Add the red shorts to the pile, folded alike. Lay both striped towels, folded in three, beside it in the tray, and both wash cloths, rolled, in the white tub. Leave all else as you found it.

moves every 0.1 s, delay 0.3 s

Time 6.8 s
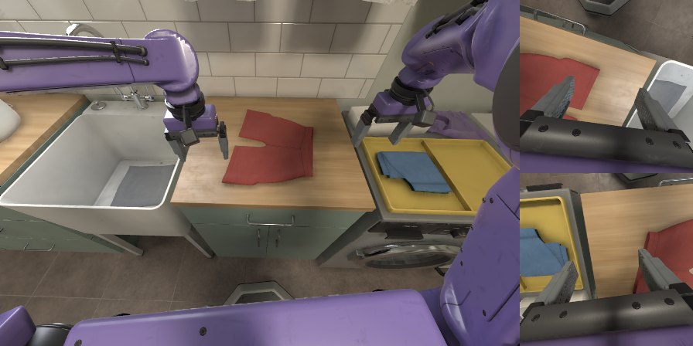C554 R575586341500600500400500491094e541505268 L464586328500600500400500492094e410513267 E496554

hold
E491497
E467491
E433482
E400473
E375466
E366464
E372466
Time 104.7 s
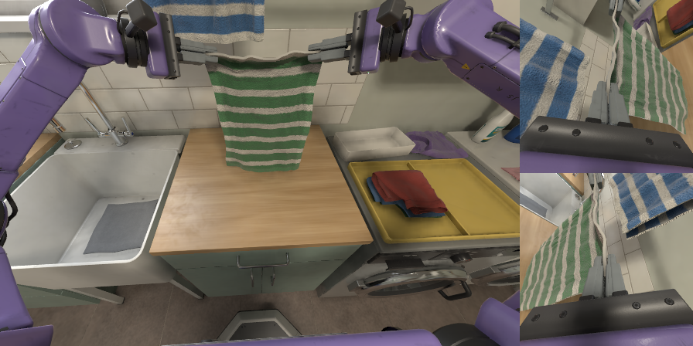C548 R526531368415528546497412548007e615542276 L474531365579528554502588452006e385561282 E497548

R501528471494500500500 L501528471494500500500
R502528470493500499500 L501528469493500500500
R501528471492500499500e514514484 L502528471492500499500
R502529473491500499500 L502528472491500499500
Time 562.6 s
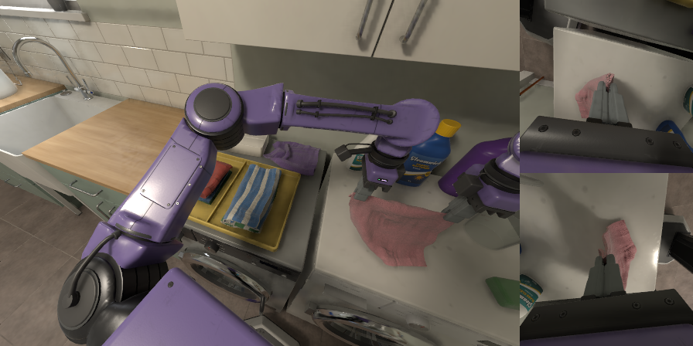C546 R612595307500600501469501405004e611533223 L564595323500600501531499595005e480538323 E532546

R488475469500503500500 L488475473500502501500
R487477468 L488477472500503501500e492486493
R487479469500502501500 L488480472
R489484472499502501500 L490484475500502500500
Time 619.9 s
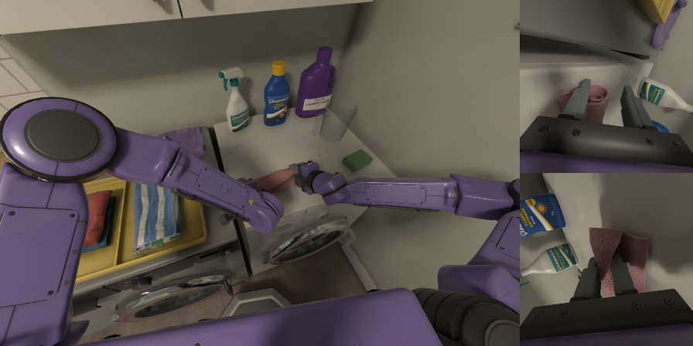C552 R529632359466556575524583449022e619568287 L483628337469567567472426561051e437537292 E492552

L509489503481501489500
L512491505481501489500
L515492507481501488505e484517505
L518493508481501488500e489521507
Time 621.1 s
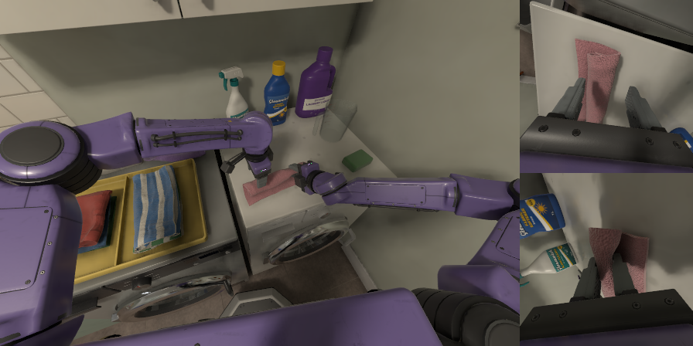C552 R529632359466556575524583449022e619568287 L498621343503599510458493591063e425550296 E492552

L526505510485500491503
L522505508487500492500
L516504506491500494500
L509502503
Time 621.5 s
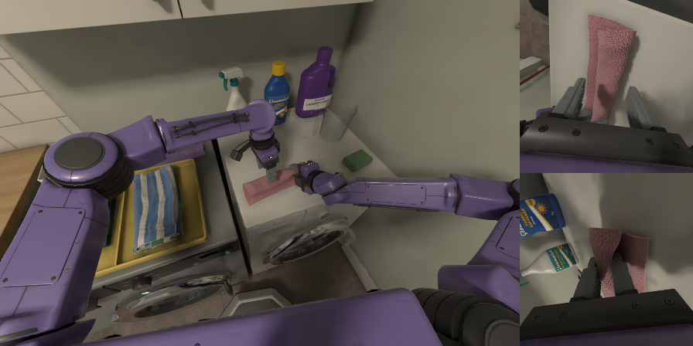C552 R529632359466556575524583449022e619568287 L508622347515598488459517589066e434559299 E492552

hold
hold
hold
hold
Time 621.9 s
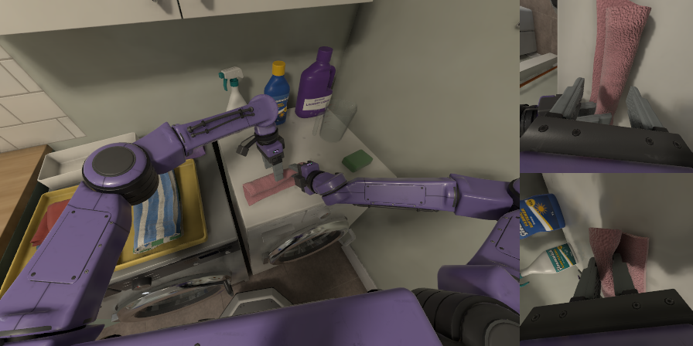C552 R529632359466556575524583449022e619568287 L511623348519597482460524588066e440563300 E492552

hold
L502504501
L504509502501500501504
L506515502501500502500
L508519503502500503500
L507520503502500504500
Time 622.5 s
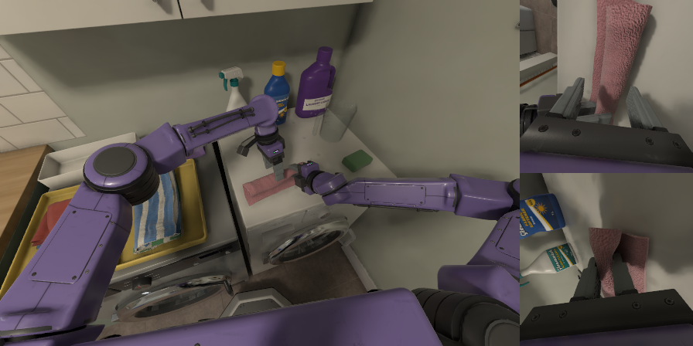C552 R529632359466556575524583449022e619568287 L512624349519597483460523588070e441563300 E492552

L505520502503500504500
L502519501503500503500
L501518500504501503497
L500515500505501502500
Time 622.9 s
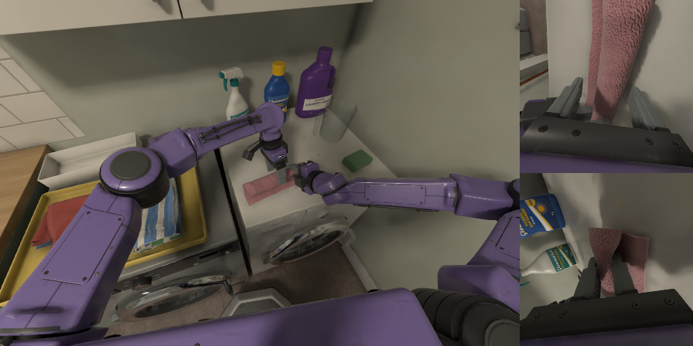C552 R529632359466556575524583449022e619568287 L514631349515598485459520589070e445566300 E492552

L500512500504500502500
L500507500501500500497
L500504500497500499500
L500501499495500497497
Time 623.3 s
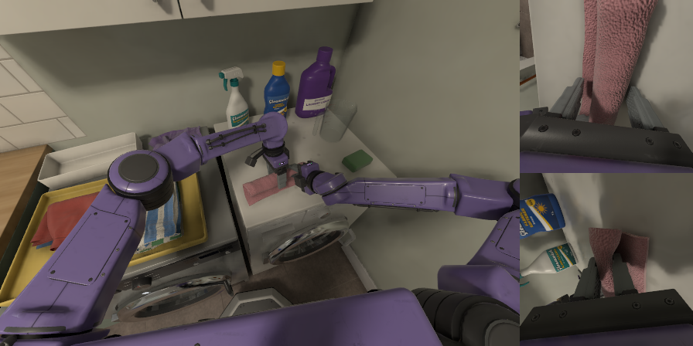C552 R529632359466556575524583449022e619568287 L514636349512599489459515590067e446567300 E492552

L500501500494500497500
L500500500494500497497
L499501500495500498500
L500502500495500498497
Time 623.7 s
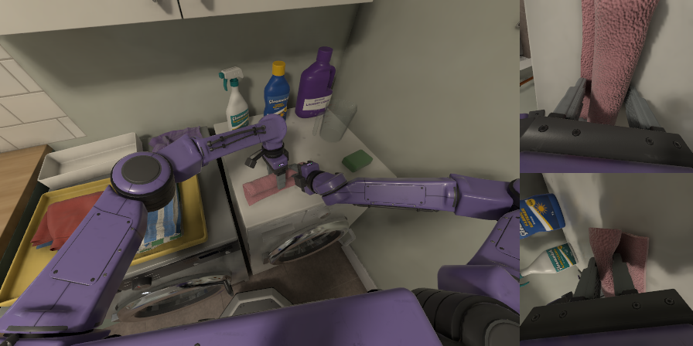C552 R529632359466556575524583449022e619568287 L514636349515598485459519589061e447568300 E492552

L500502499494500497500
L500503499494500497497
L500503499494500497500
L500504499495500498497
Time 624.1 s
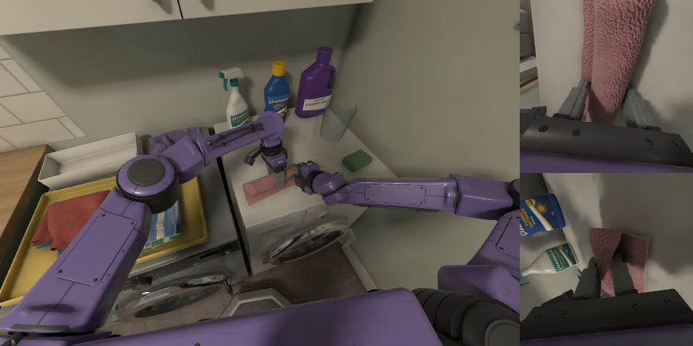C552 R529632359466556575524583449022e619568287 L514636350517596479460526588051e449570300 E492552

hold
L501504498498500499497
hold
L501504498499500499497
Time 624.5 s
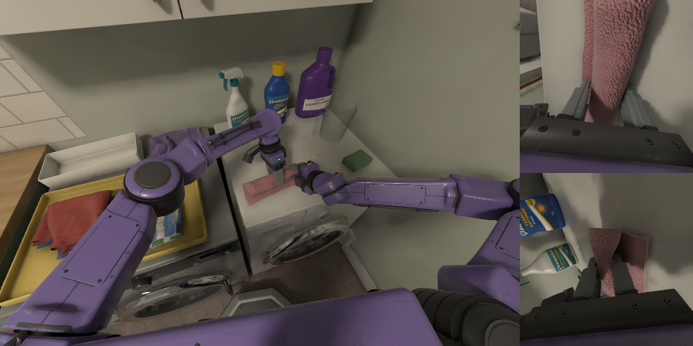C552 R529632359466556575524583449022e619568287 L514636350519595475460530587048e451572299 E492552

hold
L501504499499500500497
hold
L501503499499500500497
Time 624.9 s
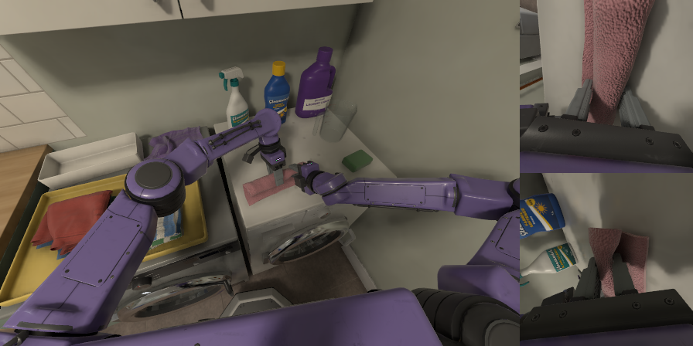C552 R529632359466556575524583449022e619568287 L514636350519595475460531587043e450572299 E492552

hold
L501503499499500499497
hold
L501502499500500499497
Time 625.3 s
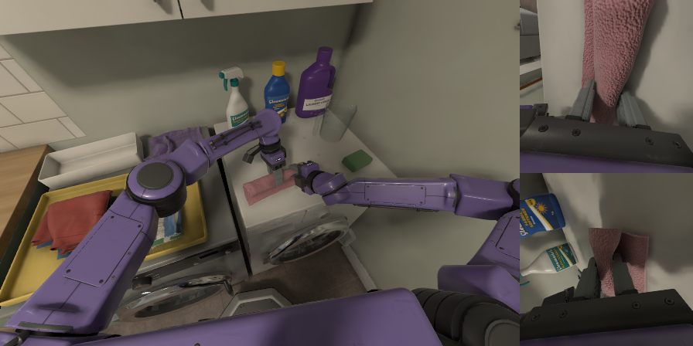C552 R529632359466556575524583449022e619568287 L514636350519595475460531586033e451572299 E492552

hold
L501502499500500499497
hold
L500501500499500500497
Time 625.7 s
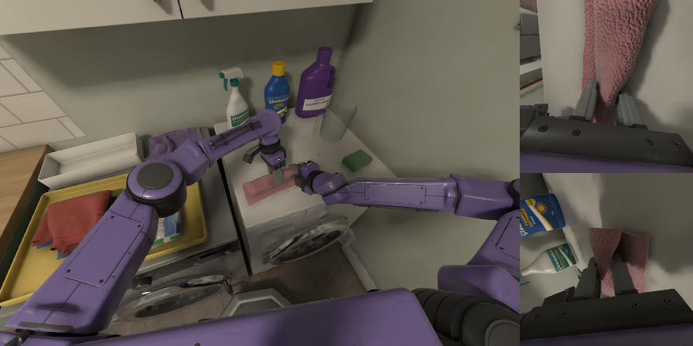C552 R529632359466556575524583449022e619568287 L514636350519595475460531586031e451572299 E492552

hold
L500501500500500500497
hold
L500501500500500500497
